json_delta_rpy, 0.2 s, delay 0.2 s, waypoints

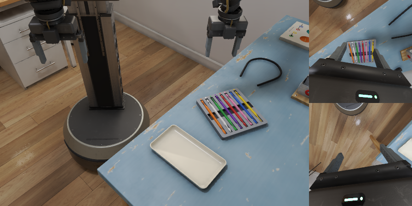R 456 34 229, 0 0 -100, 0 100 0, 110. L 360 522 173, 2 0 -100, 0 100 0, 79. Camera 1068 280 671, -69 2 -72, 3 100 0

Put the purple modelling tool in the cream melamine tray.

{"right": {"position": {"x": -0.3, "y": 0.0, "z": 0.3}}, "left": {"position": {"x": 13.2, "y": 6.5, "z": -25.5}, "rotation": {"roll": 0.1, "pitch": -11.6, "yaw": 0.0}, "grip": 0.09}}
